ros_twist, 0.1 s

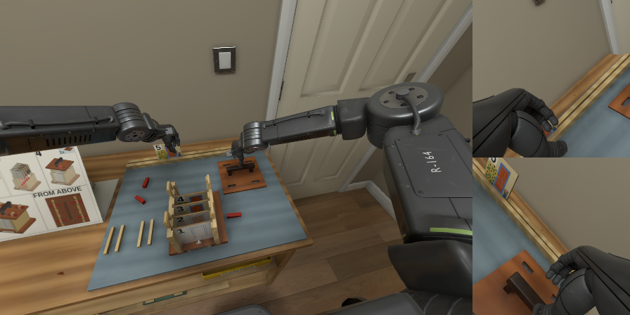R 590 -122 95, 0 0 -100, 99 16 0, 36, tips 13 15 104, 18 63 105, 3 64 105, -11 64 102, -23 66 92. L 612 93 181, 3 -17 -99, -98 19 -6, 22, tips 13 -22 105, 17 -56 105, 3 -56 105, -10 -57 102, -23 -58 91. Base. Head -12 44. Camera 135 -17 563, 70 -15 -70, -21 -98 0

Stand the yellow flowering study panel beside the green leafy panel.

right_twist: {linear: {x: 0.000, y: 0.000, z: 0.000}, angular: {x: 0.00, y: 0.00, z: 0.00}}
right_gripper: {position: 0.036}
right_thumb: {thumb_x: 0.000, thumb_y: 0.000, thumb_z: 0.000}
right_index: {index_x: 0.000, index_y: 0.000, index_z: 0.000}
right_middle: {middle_x: 0.000, middle_y: 0.000, middle_z: 0.000}
right_ring: {ring_x: 0.000, ring_y: 0.000, ring_z: 0.000}
right_little: {little_x: 0.000, little_y: 0.000, little_z: 0.000}
left_twist: {linear: {x: 0.209, y: 0.076, z: 0.001}, angular: {x: -0.01, y: 0.02, z: 0.07}}
left_gripper: {position: 0.022}
left_thumb: {thumb_x: 0.000, thumb_y: 0.000, thumb_z: 0.000}
left_index: {index_x: 0.000, index_y: 0.000, index_z: 0.000}
left_middle: {middle_x: 0.000, middle_y: 0.000, middle_z: 0.000}
left_ring: {ring_x: 0.000, ring_y: 0.000, ring_z: 0.000}
left_little: {little_x: 0.000, little_y: 0.000, little_z: 0.000}
cmd_vel: {linear: {x: 0.000, y: 0.000}, angular: {z: 0.00}}
head: {pan: 0.00, tilt: 0.00}
